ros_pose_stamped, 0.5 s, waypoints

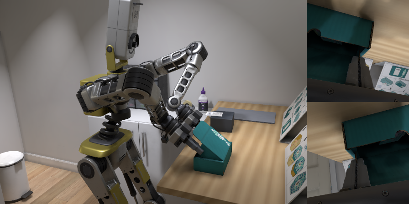R 443 -94 947, 80 2 -60, -2 100 1, 2. L 439 69 946, 80 2 -61, -3 100 -1, 2. Base. Camera 715 -1044 1450, -42 86 -29, 90 43 -4
right_pose: {position: {x: 0.4435, y: -0.0941, z: 0.9466}, orientation: {x: -0.006, y: 0.895, z: 0.008, w: 0.447}}
right_gripper: {position: 0.0019}
left_pose: {position: {x: 0.4390, y: 0.0693, z: 0.9458}, orientation: {x: -0.017, y: 0.896, z: 0.002, w: 0.444}}
left_gripper: {position: 0.0019}
base: {forward: 0.0000, left: 0.0000, turn_left: 0.000}

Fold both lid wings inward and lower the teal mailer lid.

right_pose: {position: {x: 0.4419, y: -0.0945, z: 0.9416}, orientation: {x: -0.003, y: 0.882, z: 0.011, w: 0.471}}
right_gripper: {position: 0.0003}
left_pose: {position: {x: 0.4381, y: 0.0685, z: 0.9421}, orientation: {x: -0.017, y: 0.882, z: 0.002, w: 0.471}}
left_gripper: {position: 0.0000}
base: {forward: 0.0000, left: -0.0002, turn_left: 0.000}
